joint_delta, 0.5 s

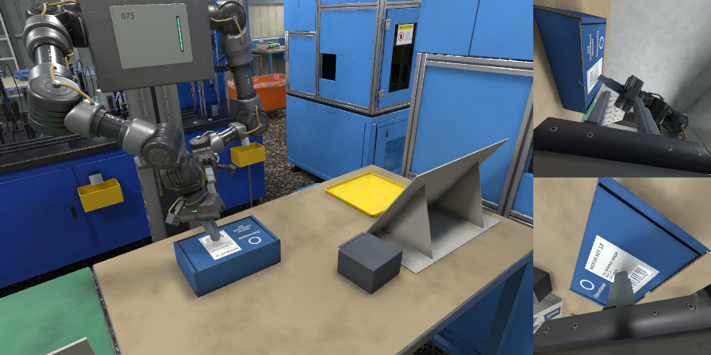R joints 69 7 -105 72 -49 -8 13, 523 1 99, 4 30 -95, -67 -70 -25, 0. L joints -1 15 -81 99 69 -3 -84, 385 49 167, 98 -20 -7, 7 -1 100, 40. Torso joints 927. Base. Camera 1286 -211 633, -81 39 -43, 45 89 -4

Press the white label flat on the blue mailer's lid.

R475512497535512464507501 L500500500499500501501500 B500500500
